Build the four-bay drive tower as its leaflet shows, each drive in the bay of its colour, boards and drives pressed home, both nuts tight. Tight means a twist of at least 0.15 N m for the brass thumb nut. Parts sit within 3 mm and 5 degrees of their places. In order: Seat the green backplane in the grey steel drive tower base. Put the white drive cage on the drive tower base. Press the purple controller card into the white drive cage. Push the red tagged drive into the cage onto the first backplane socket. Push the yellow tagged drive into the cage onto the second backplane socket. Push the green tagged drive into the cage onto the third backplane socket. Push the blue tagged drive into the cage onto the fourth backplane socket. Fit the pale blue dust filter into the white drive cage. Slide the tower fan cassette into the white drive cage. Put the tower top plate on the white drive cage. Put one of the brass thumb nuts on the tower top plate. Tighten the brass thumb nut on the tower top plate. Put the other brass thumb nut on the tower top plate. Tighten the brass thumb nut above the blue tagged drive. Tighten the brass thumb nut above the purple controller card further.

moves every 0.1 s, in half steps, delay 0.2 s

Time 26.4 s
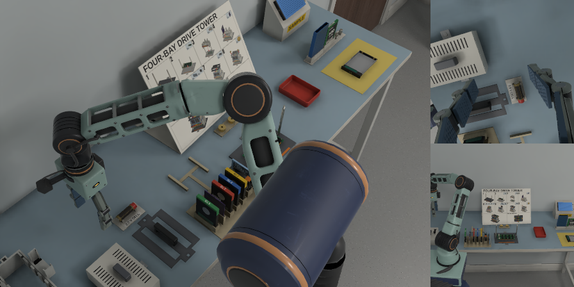C550 R435762413501600500424501565082e522672424

R414500438
R418510440
R426522446
R452536465500500503500
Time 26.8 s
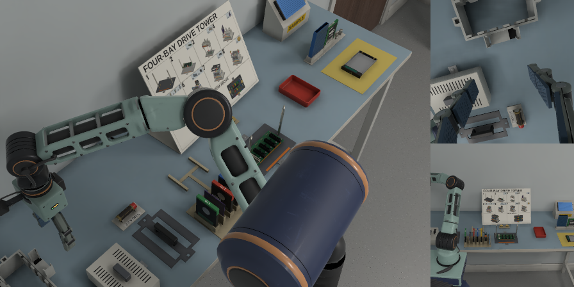C550 R416762399501600500424501565082e503679420

R478542485
R494528497
hold
hold
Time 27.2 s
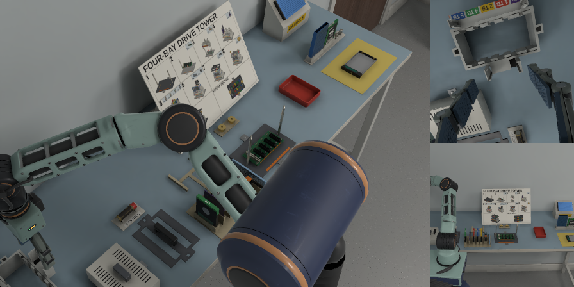C550 R407770392501600500424501565082e491686416

hold
R500524503
R498546504
R498552504
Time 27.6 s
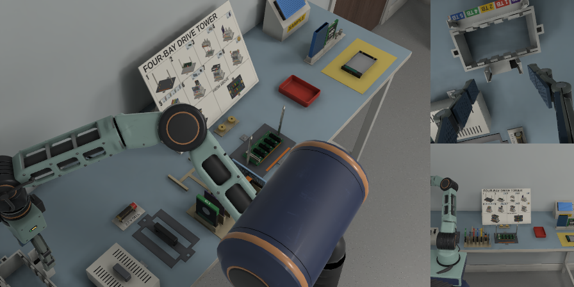C550 R407771392500600500424500565082e491686417

R500544503
R500534500
R500526500
R500516500
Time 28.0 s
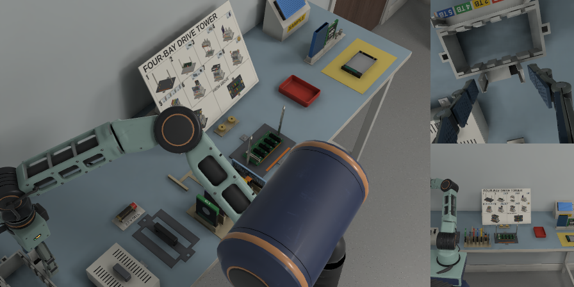C550 R407781393500600500424500565082e489690418

hold
hold
R500498500500500500460
R500498500500500500460
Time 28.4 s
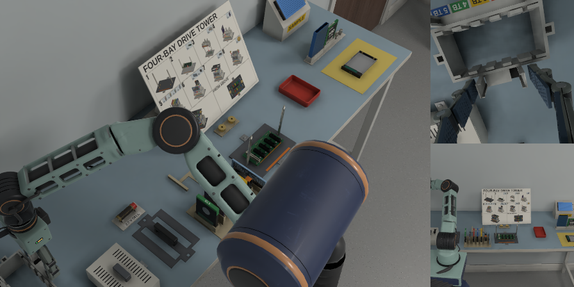C550 R407784393500600500424500565082e488691419

R500500500500500500460
R500500500500500500460
R500500500500500500490
R500500500500500500490
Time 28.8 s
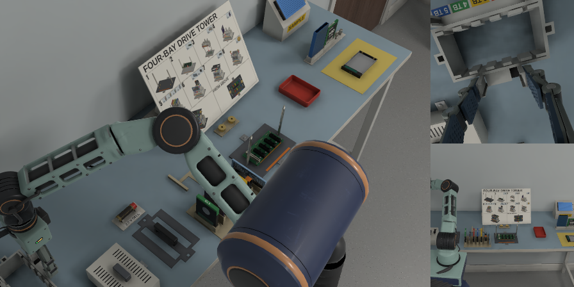C550 R407784393500600500424500565066e488691419

R500500500500500500490
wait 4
R500480500
R500456500
R499428499
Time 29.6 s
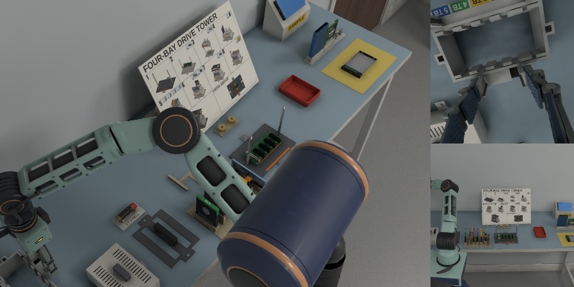C550 R407784393500600500424500565066e488691419

R500412500
R500398500
R506394503500498500500
R519400515500490500500
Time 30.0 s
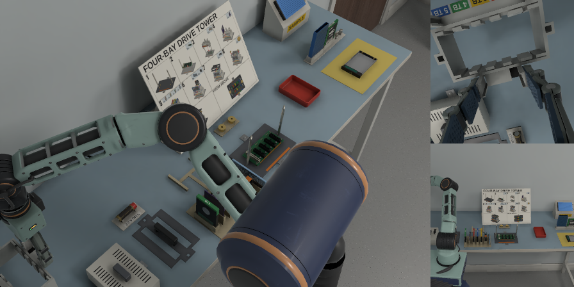C550 R407767393500600500424500565066e491686417

R538412533500482500500
R557446551500472500500
R572476561500464500500
R580494567500460500500
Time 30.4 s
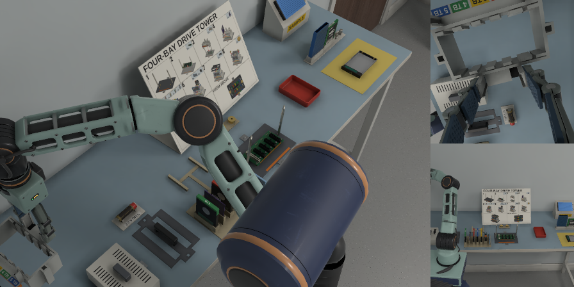C550 R413747398500600500418499557066e498679415

R583498570499458499500
R585500572500458497500
R583500573500458497500
R583500570499460499500
